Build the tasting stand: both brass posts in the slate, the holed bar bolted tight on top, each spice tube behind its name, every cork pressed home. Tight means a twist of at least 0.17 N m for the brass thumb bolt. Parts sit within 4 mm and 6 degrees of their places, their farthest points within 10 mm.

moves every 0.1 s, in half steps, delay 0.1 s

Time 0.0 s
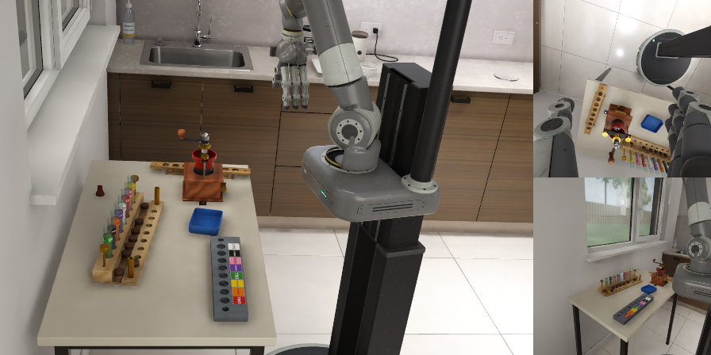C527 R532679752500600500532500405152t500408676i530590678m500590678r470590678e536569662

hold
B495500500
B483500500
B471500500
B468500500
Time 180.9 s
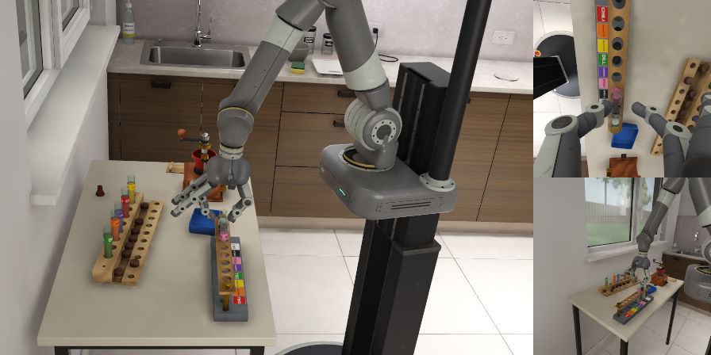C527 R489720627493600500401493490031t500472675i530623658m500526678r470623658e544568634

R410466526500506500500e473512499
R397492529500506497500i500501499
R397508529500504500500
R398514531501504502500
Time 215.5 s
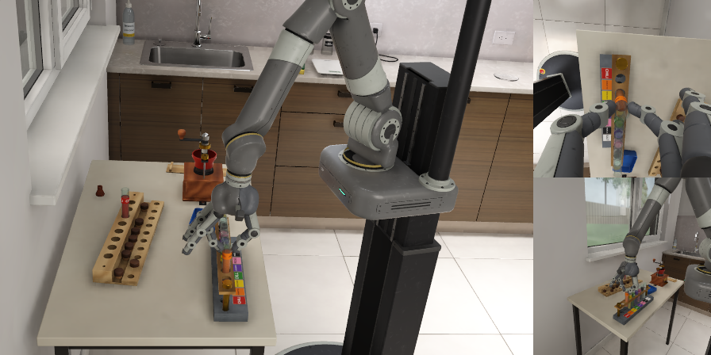C527 R496726592493600499401493490016t500479675i530600675m500518678r470599675e544572617

R500528500
R501520502
R501514502
R500510500
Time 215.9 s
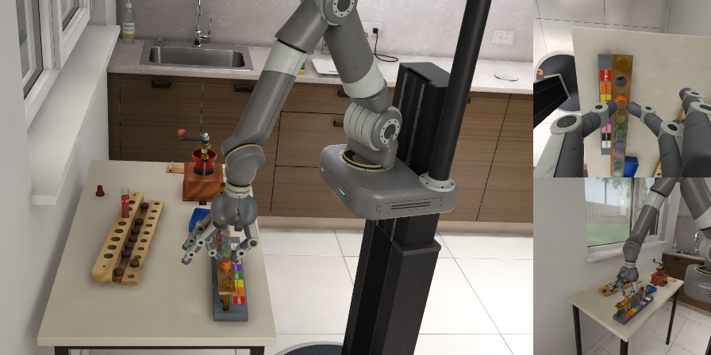C527 R496731592493600499401493490016t500479675i530600675m500518678r470599675e541574615

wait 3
Rt500507497m500488495
R500498500t500502499m500496499
Rt500499500m500501500
Rt500498500m500502500
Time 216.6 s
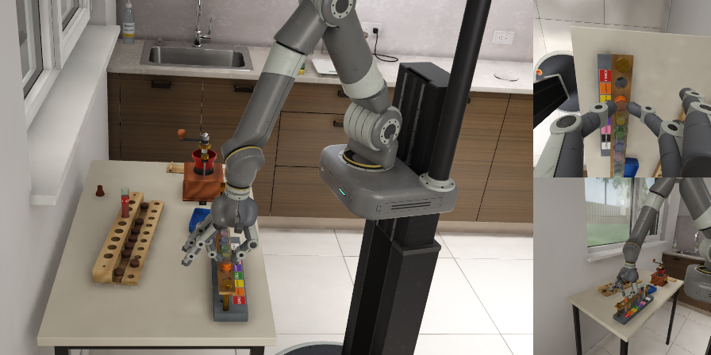C527 R496732592493600499401493491017t500478675i530600675m500519678r470599675e540575615

Rt500497500m500503500
Rt500496500m500504500
Rt500495500i500512493m500505500r500512492
Rt500497500i500515491m500504500r500518488
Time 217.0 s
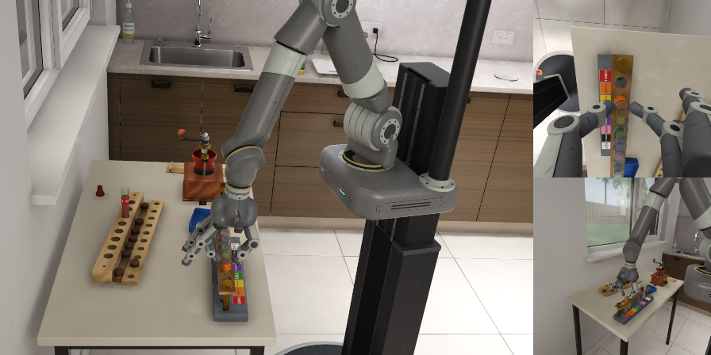C527 R496732592493600499401493490026t500474675i530600675m500523678r470600675e540575615

R498496501i500513491r500519487
R500480503i500509493r500514490
R497460505i500506495r500508493
R484440518
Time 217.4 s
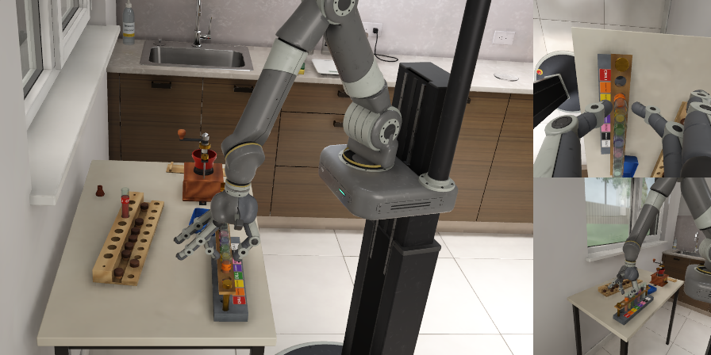C527 R496729592493600499401493491031t500472675i530613667m500526678r470622660e542574616

R467428533i500507494r500503497
R450440550i500504497r500503497
R436460564502502499500i500505496r500503497
R427482569502504499500i500505496r500503497
